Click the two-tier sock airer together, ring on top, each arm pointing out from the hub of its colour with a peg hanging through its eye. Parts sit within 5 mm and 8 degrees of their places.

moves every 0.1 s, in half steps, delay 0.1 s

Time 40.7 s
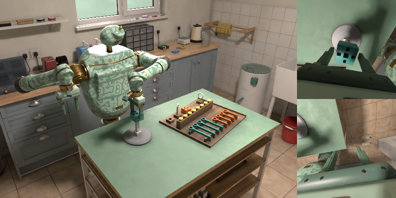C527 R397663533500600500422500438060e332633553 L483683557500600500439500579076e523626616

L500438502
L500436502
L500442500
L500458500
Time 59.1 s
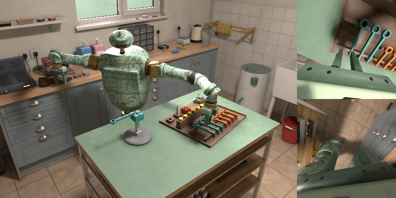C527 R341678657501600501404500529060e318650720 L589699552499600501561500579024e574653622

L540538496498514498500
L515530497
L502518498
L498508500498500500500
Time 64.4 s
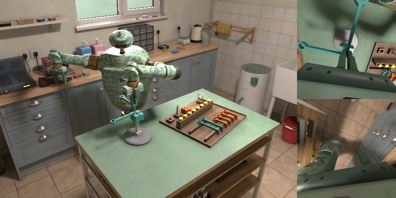C527 R341678657501600501404500529060e318650720 L480671561501600500579499561007e538633598

hold
hold
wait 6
L502504502502500502500
L501508504
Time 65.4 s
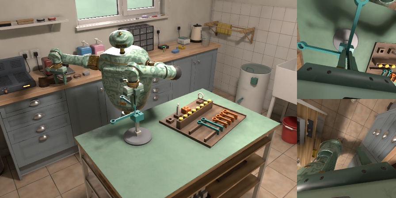C527 R341678657501600501404500529060e318650720 L480672561501600500579500561007e538634598

L502508502
L500508502
L500508502
L500510502
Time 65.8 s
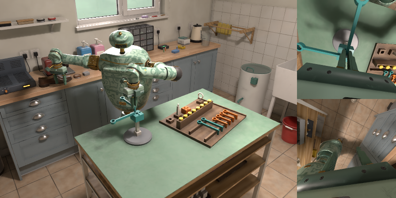C527 R341678657501600501404500529060e318650720 L480674561500600500579500561007e539635598

L502512500
L502512500
hold
hold
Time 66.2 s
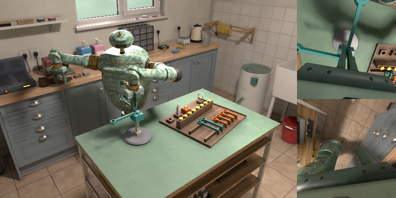C527 R341678657501600501404500529060e318650720 L480676561500600501579500561007e540637598

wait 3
L502500502
hold
hold
L502510502
L502518502
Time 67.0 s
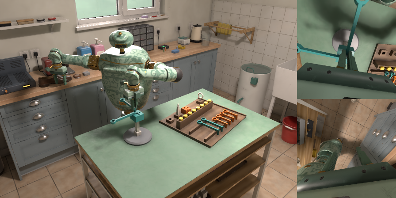C527 R341678657501600501404500529060e318650720 L480676562500600500579500561007e540637598

L502518500
L502514500500500500517
hold
hold
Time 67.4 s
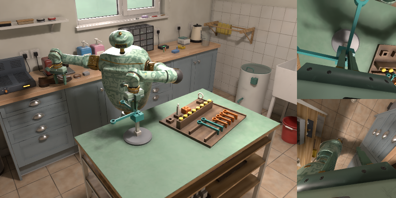C527 R341678657501600501404500529060e318650720 L480680562500600500579500561023e540639598

L500502500
L500500500
L500486500
L504468501
L522460503
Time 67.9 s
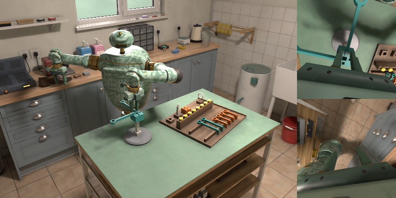C527 R341678657501600501404500529060e318650720 L480679561500600500579500561024e540639598

L547464502
L582488499500498500500
L613514497500496500500
L629528499500494500500
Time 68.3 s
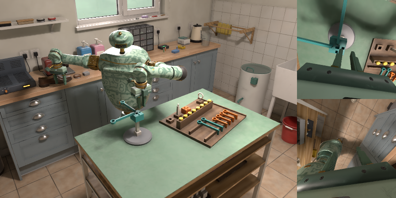C527 R341678657501600501404501529060e318650720 L494673561500600500579500562024e547636602

L633530499500494500500
L631530499500496498500
L631532499500496498500
L631532499500494498500
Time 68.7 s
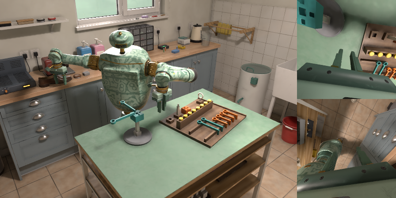C527 R341678657501600501404501529060e318650720 L523680561499600500576500565024e565644613

L631532499500494500500
L633532499500496500500
L631532499500496498500
L631532497500494498500
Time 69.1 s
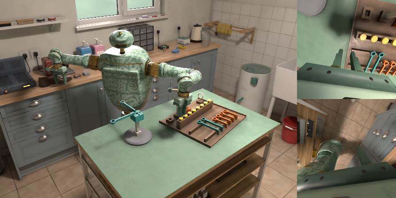C527 R341678657501600501404501529060e318650720 L553688561499600501574500568024e576650625

L631532497
L633532497498496498500
L631532497498494498500
L627532498498494498500
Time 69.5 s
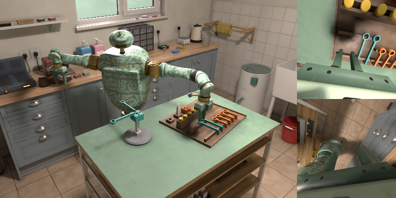C527 R341678657501600501404500529060e318650720 L582695561499600501571500570024e579653631

L615536498498496498500
L580540498e492500482
L541540498498498498500
L517528497
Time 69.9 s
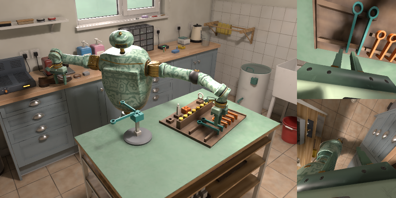C527 R341678657501600501404500529060e318650720 L603704561499600501569500572024e577653627

L503518496
L498510498
L498506500
L500502500
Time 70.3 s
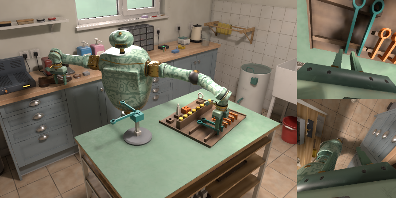C527 R341678657501600501404500529060e318650720 L604708561500600501569499573024e577654627

hold
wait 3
L498500500
hold
hold
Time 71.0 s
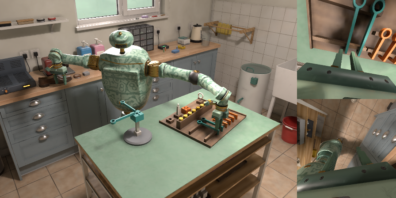C527 R341678657501600501404500529060e318650720 L604708560500600501569500573024e577654627

hold
L500508500
L500516500
L500522500
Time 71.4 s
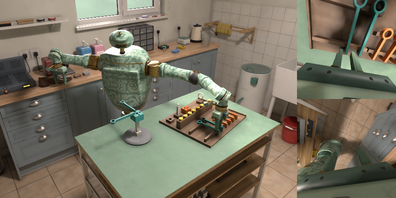C527 R341678657501600501404500529060e318650720 L604709560500600501569500573024e577654626

L500524500498500500500
L500516502
L502504502500500500476
L500500500
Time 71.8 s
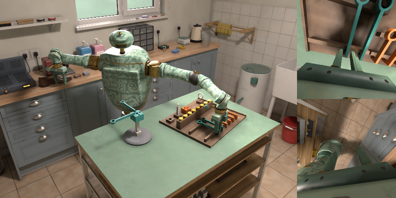C527 R341678657501600501404500529060e318650720 L604713560500600500569500573024e577656627

hold
hold
L500496500
L500484500
L494466501500496500500
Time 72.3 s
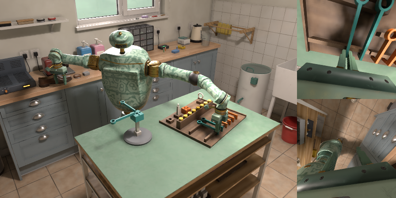C527 R341678657501600501404500529060e318650720 L604713560500600500569500573007e577656627

L465448499500476500500
L435440497500452500500
L411446496500434502500
L397456495502424502500
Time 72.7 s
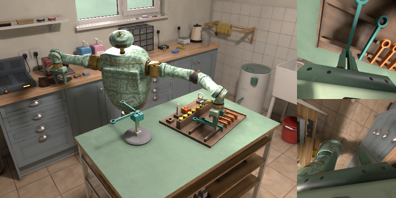C527 R341678657501600501404500529060e318650720 L596703559501600499554500584007e578653629

L391460493504420503500
L389460493502420502500
L387460493502420502500
L389460493502420502500e482478468
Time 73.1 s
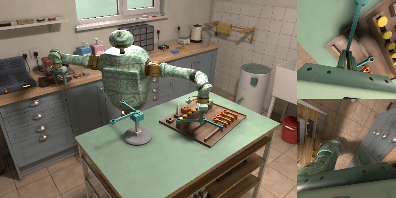C527 R341678657501600501404500529060e318650720 L573694558501600499497501600007e578652629

L389462493502418502500
L387460493502418502500
L387462495502418502500
L389460493502418502500
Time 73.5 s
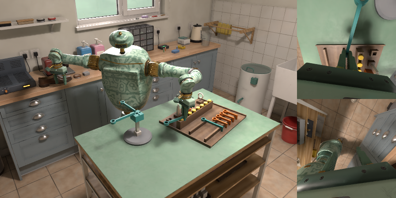C527 R341678657501600501404500529060e318650720 L549686556501600500440501580007e573647622

L391460493502420502500
L389460493502420502500
L389462493500420502500
L389460493500420500500
